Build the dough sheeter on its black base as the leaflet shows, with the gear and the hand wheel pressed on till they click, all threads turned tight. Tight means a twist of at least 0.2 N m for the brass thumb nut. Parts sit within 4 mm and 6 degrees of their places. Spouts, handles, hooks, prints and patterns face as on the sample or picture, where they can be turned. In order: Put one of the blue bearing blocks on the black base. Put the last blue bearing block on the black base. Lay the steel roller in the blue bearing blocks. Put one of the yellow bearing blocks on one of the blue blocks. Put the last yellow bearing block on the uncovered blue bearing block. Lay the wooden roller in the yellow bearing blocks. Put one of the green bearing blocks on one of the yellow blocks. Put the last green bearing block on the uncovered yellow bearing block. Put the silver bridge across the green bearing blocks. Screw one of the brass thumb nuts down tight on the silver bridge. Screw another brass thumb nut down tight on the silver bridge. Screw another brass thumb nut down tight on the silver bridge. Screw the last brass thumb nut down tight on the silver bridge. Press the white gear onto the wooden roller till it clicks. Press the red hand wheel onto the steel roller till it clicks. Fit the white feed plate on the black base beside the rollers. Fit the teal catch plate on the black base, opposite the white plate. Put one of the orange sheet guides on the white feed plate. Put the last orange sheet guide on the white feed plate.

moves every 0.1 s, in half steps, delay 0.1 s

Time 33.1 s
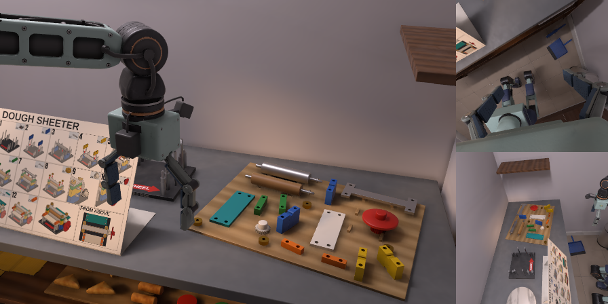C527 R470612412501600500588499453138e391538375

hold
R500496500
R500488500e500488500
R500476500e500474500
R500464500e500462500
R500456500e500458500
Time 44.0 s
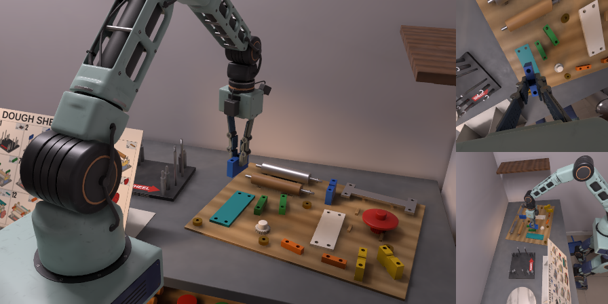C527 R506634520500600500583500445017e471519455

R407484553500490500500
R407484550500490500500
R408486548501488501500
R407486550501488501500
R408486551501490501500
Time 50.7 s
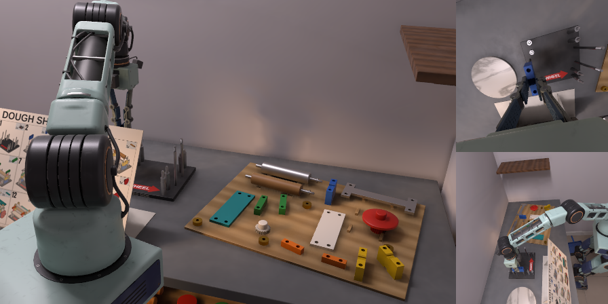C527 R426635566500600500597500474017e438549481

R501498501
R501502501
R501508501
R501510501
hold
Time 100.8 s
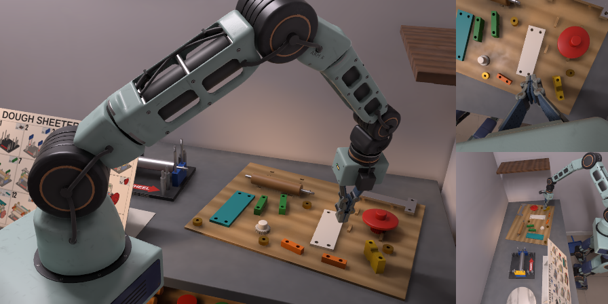C527 R571650474496597525599500514000e518532413

R529510475500502500521
R547516459
R558518447500502497528
R563520444500502497500
R560520447500504500516
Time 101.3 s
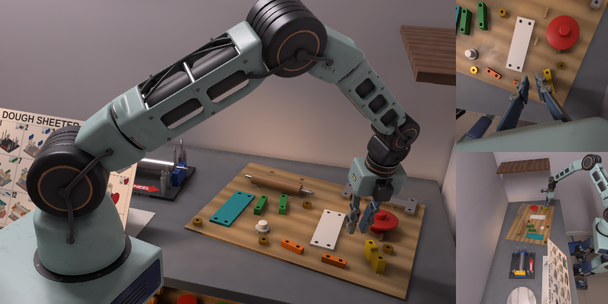C527 R580653466497597525599499513024e522537410

R548516457
R532510472500502497500
R515504487
hold
hold
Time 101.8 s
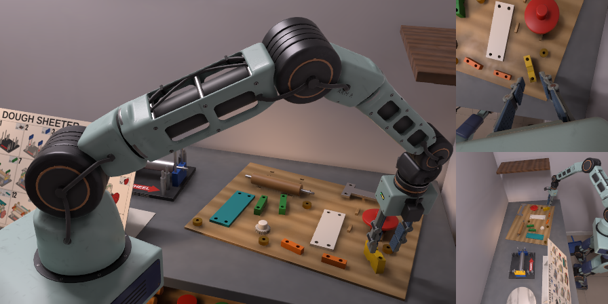C527 R591657456498597525599499511040e526544405

R500500500
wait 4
R501500501
hold
hold
hold
R500516500500500503500
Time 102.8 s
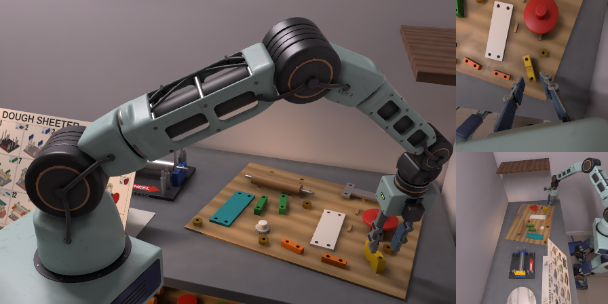C527 R592657456499597525599498511040e526544406

R499534499502498504500
R499544499
R500538500
R500528500
R500518500
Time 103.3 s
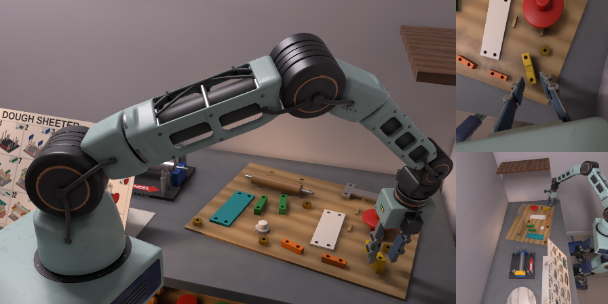C527 R591665456497597526599500512040e529549406

hold
hold
R500500500500500500460
hold
hold
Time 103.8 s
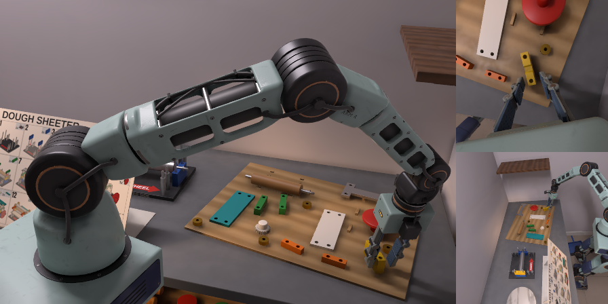C527 R591667456497597526599500512035e529551406

hold
hold
hold
hold
hold
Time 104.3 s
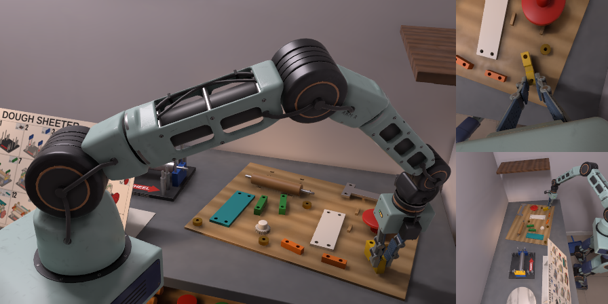C527 R591667456497597526599500512017e529551406

R492480506500502500500
R482460513
R460450531500504500500
R435452549500506500500
R421458558499506501500
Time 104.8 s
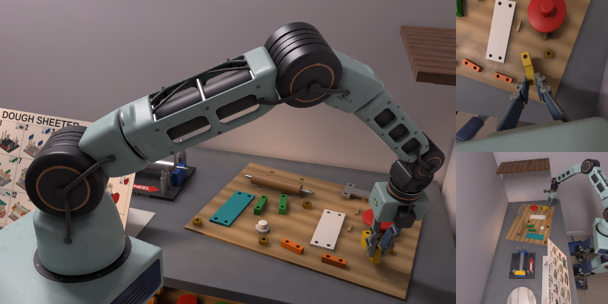C527 R587660459498597526600500510017e526544407

R419462561499506501500
R419468561499506501500
R418472558500506500500
R416472561501506501500
R416472561500508503500
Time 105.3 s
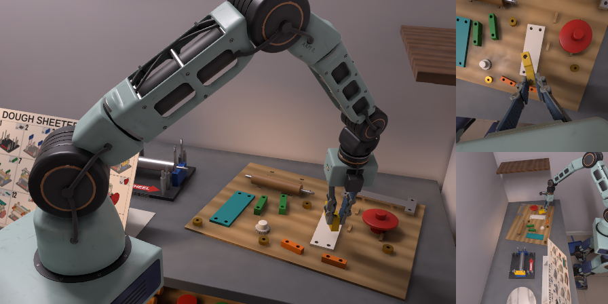C527 R565651476500597525600499504017e514527415

R417474562499508501500
R417476562500506500500
R416476561500506500500
R417476559501506501500
R417476562501506501500
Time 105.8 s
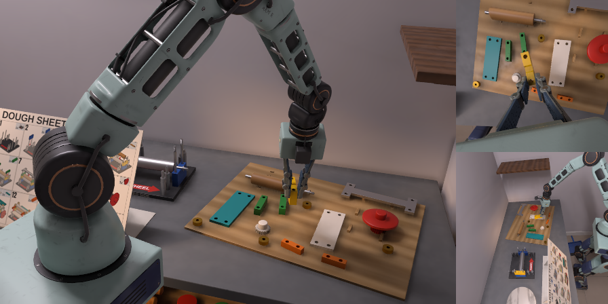C527 R540643494502597526600499496017e497516427

R414476562499506501500
R414476562499508501500
R416476561500508500500
R419476558500506500500
R416474561500506500500
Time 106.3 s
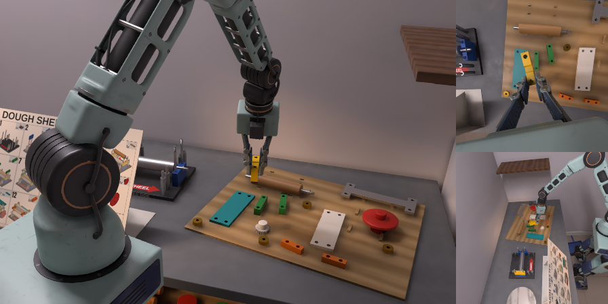C527 R519637509503597526599500490017e485512435

R417476562500508500500
R416476561500508500500
R416478561503506500500
R416478561503506500500
R416478561500506500500
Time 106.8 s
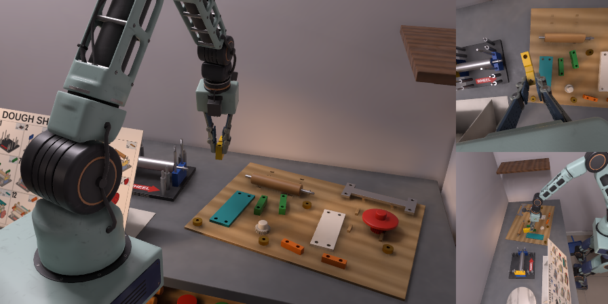C527 R496630526505596526599499483017e471510443

R414480562500508500500
R417486559501508499500
R417490559503506500500
R434500548501506501500
R452512534501504501500
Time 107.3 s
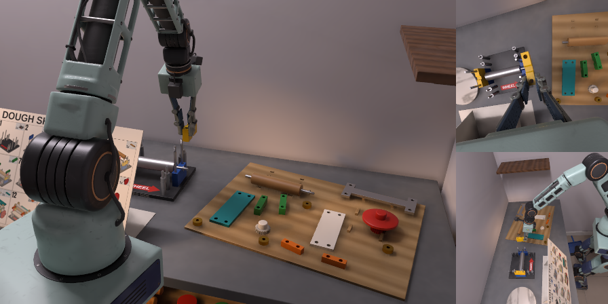C527 R472626544507596526597499476017e457514453

R477518519
R493518507
hold
R501502499500500500500
hold
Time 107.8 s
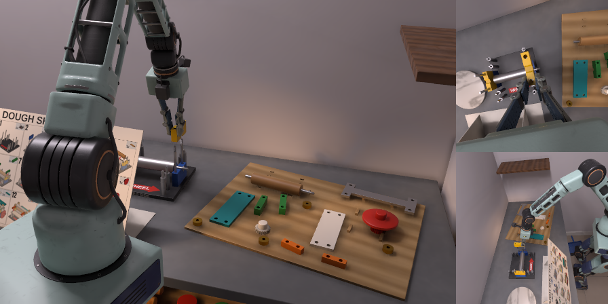C527 R467629548507596526597500474017e455516456

R500500500
hold
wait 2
R498508496
R497516492499502499500
R498520493
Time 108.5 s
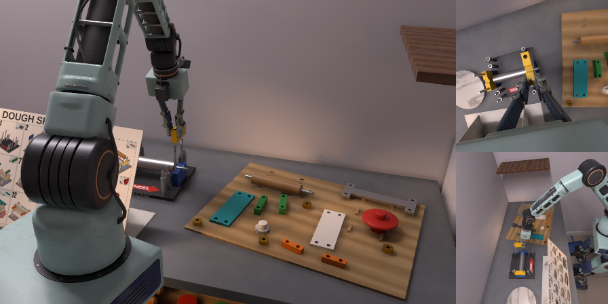C527 R467630547507596526597500474017e455516456

R498522496
R500522497
R500520500
R500520500
R500520500
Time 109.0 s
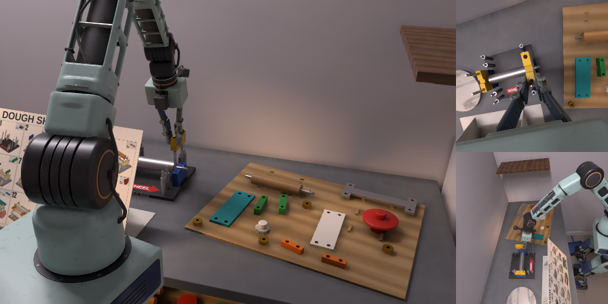C527 R466636546508596526596499474017e455518458

R500512500
R500506500499500501500
hold
hold
R500514500
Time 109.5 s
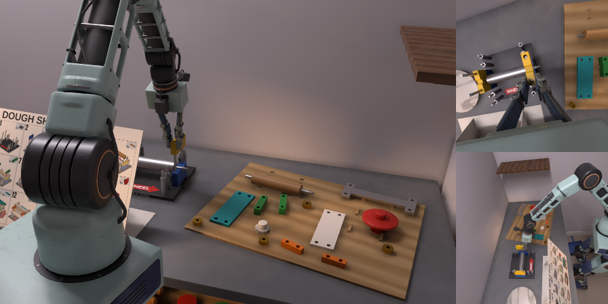C527 R466639546507597525596499474017e455519460

R501532501
R503546500
R501550499
R501548499
R501542499
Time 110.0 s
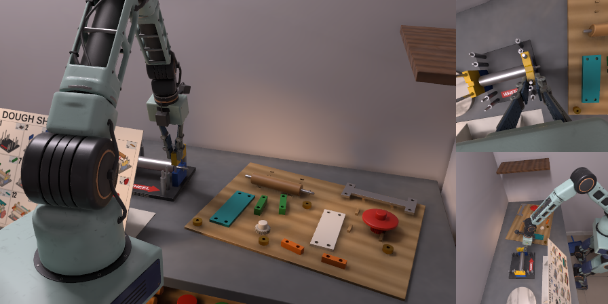C527 R467649546507597525597500474017e456523464

R501528499
R501516499
hold
R501504499
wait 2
R501504499499502499510
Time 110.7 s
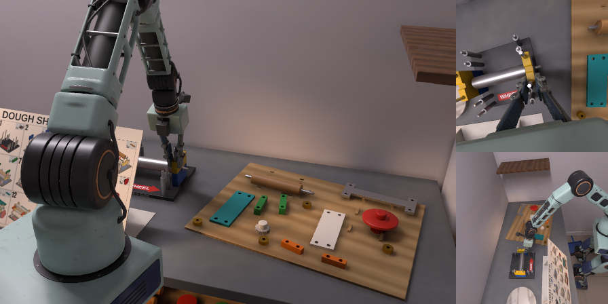C527 R467654547507596526597500474017e456526466

R501504499499502499509
hold
hold
hold
hold
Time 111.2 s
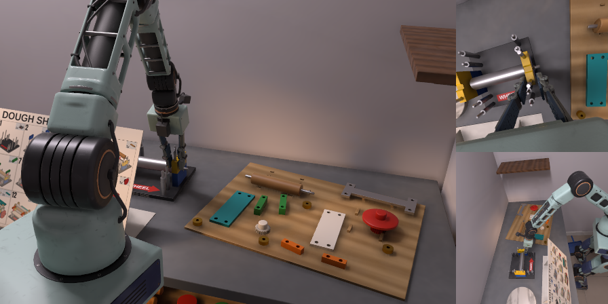C527 R467654546508596525596499473026e455526467

hold
R499476501
R499450501
R500422500500498500500
R507410498497494500504
R533416500497482497500
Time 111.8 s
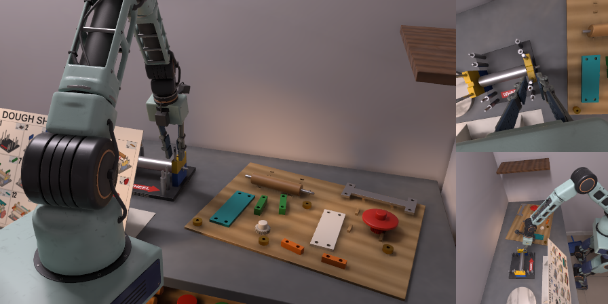C527 R467645546508596526596499474026e455521462

R561434499496470493507
R578462499491460492500
R585480500491456492504
R588496500493454490500
R589502498493454490504
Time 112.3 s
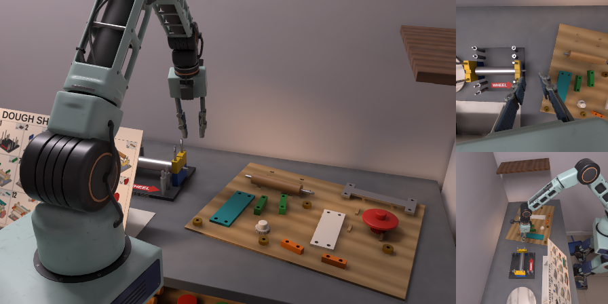C527 R485629546507597522599492507038e469519456

R586506498493454490500
R586510498493454493504
R589514498493454493500
R589516498494454492504
R586520498494454492500
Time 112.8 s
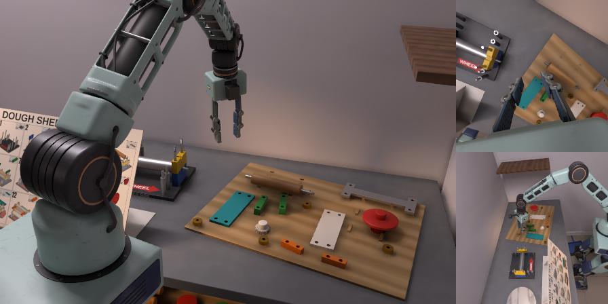C527 R506631545506598517588487545046e481526457

R588524497493454493504
R589534498493452493500
R586544498494454495500
R576560500496458496503
R566574499497466494500
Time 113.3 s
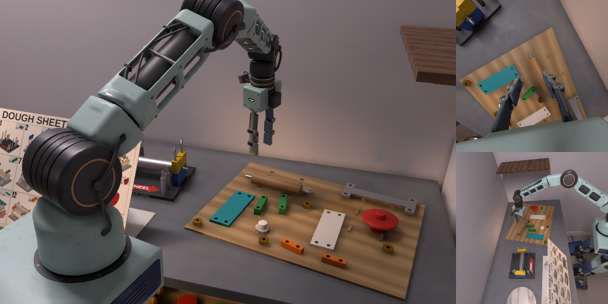C527 R532641545505599512557487582056e498546461

R541572500498478496500
R518558501500490497500
R506538503500496497500
R503524503
R500510503
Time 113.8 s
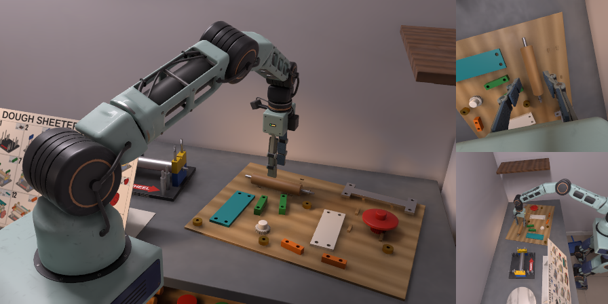C527 R540656545505599511543488589058e502557464

hold
hold
hold
hold
R502520504
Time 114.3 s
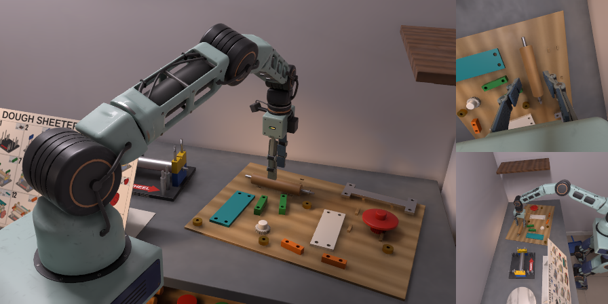C527 R540657545506599511543488589058e501557464

R504542507500502500500
R504554507
R503550506
R502536504
R502522504
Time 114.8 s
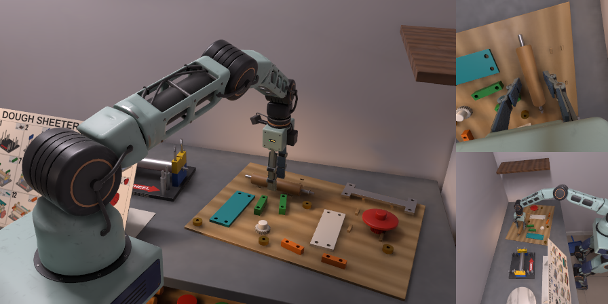C527 R541668547506599510544488589058e502565466

R501510501
hold
hold
R500498500501500501460
R500500500501500501460
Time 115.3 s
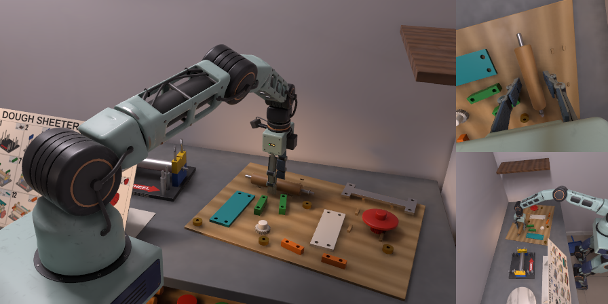C527 R541670547506599511544488589058e502567467

R500500500500500500460
R500500500500500500460
R500500500500500500465
hold
hold
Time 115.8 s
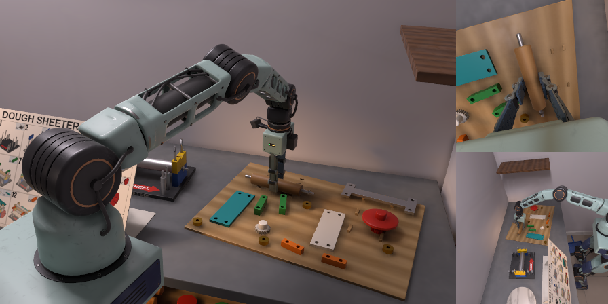C527 R541670547505599511544488589034e502567467

hold
R500484500
R497466500
R492436500
R480414501497498500500
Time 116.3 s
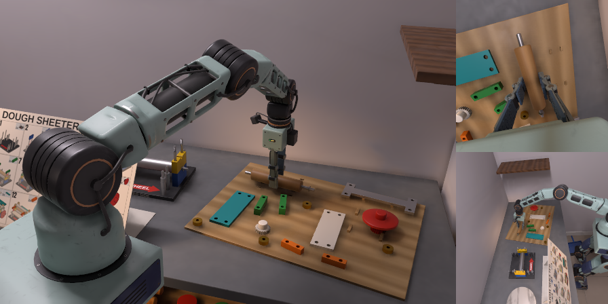C527 R541665547505599511544488589034e502565466

R462404506
R444410508497496500500
R427422511496494502500
R414432513497494503500
R407448512496494502500
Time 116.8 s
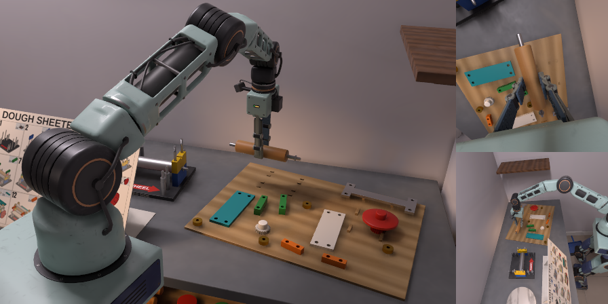C527 R524640549505599509541490591034e493545464

R401456512496494502500
R399464515496494502500
R396472515496494502500e462478508
R392478514496494502500
R392482514496494502500
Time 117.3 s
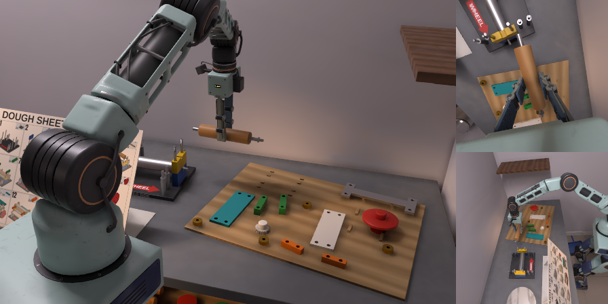C527 R499632553504600506536493593034e484538466

R392484514496494502500
R393488515496492502500
R393492515497492503500
R392496514497494503500
R393504515496494502500
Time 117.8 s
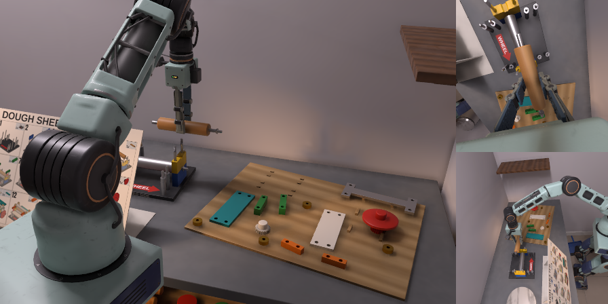C527 R467629557502600503530497595034e469536471

R399516515496494502500
R420540510497494503500
R445558506
R472564504
R492560500
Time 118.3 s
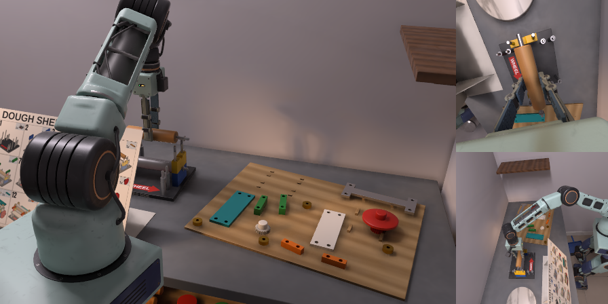C527 R448639560501600500526500597034e460542477

R499544499500500500500
R501524499
R500508500
hold
hold
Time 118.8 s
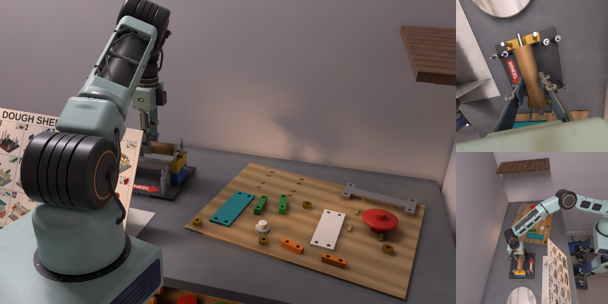C527 R447647560501600500526500597034e460547479

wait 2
R501506501
R501512501501500501500
R501516501
R500514500
R500514500
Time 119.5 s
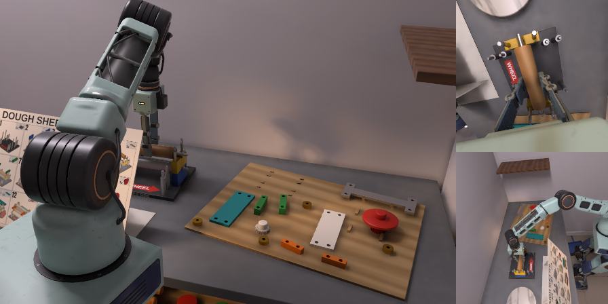C527 R448650560500600501526499597034e461548480

R500510500
hold
hold
hold
R501502499500500500510
hold
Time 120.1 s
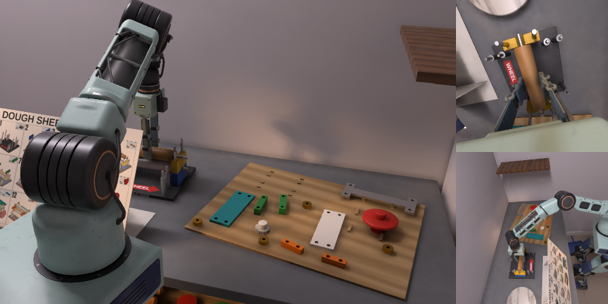C527 R448652560500600501526499597034e461549480

hold
hold
hold
hold
R500478500
R500452500
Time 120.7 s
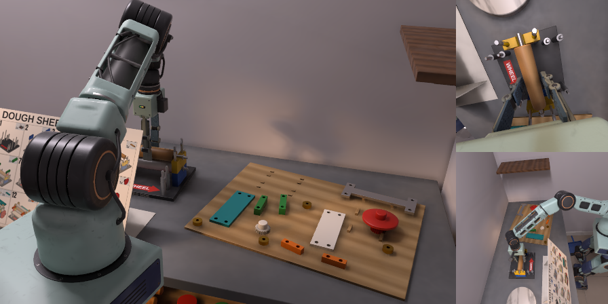C527 R448652560500600501526499597044e461549480

R510430495
R522424488500500500508
R550436476500502500500
R575458463499502501515
R592478457499502501500
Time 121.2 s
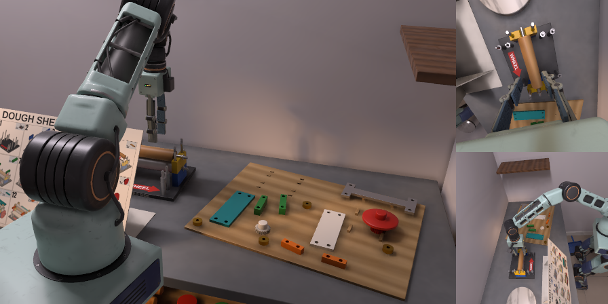C527 R456635556500600501527499596057e464539474

R592490457499502501506
R593500456499504499500
R593506456499504499508
R595510454
R592512457500502500508
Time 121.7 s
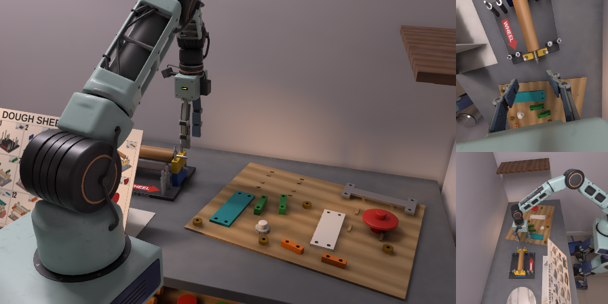C527 R481634543500600500530500596073e476530464

R592516457
R592520457500504500507
R592524454e547508473
R590528456499502499507e547512476
R588534459499502499500
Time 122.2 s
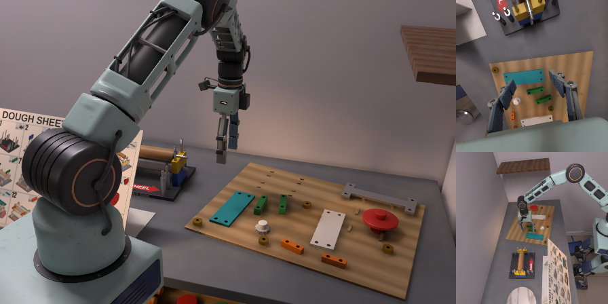C527 R509640530500600500532500595091e491531455

R585542459500504500506
R579556462
R564566470500502500500
R540566480
R519554491
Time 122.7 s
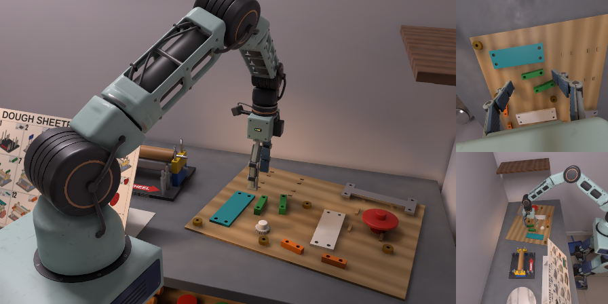C527 R527655521499600500534501594097e502539453

R506536497
R501524499
R499512501
hold
hold
